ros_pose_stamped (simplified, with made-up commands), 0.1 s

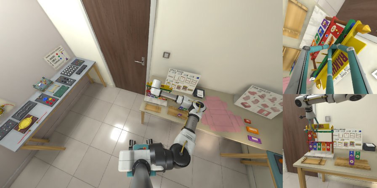R 687 -194 273, 44 -12 -89, 85 -25 46, 1, tips 0 -9 200, 5 3 200, -5 2 199. Base. Camera 48 -10 1197, 53 -1 -85, -3 -100 0
pose: {position: {x: 0.6872, y: -0.1942, z: 0.2730}, orientation: {x: 0.778, y: 0.582, z: 0.146, w: 0.186}}
gripper: {position: 0.0009}
thumb: {thumb_x: 0.0000, thumb_y: -0.0090, thumb_z: 0.1996}
index: {index_x: 0.0049, index_y: 0.0025, index_z: 0.1997}
middle: {middle_x: -0.0054, middle_y: 0.0024, middle_z: 0.1993}
base: {forward: 0.0000, left: 0.0000, turn_left: 0.000}

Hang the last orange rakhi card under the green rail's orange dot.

pose: {position: {x: 0.6873, y: -0.1942, z: 0.2729}, orientation: {x: 0.778, y: 0.582, z: 0.145, w: 0.186}}
gripper: {position: 0.0016}
thumb: {thumb_x: 0.0000, thumb_y: -0.0100, thumb_z: 0.1995}
index: {index_x: 0.0059, index_y: 0.0030, index_z: 0.1997}
middle: {middle_x: -0.0064, middle_y: 0.0030, middle_z: 0.1993}
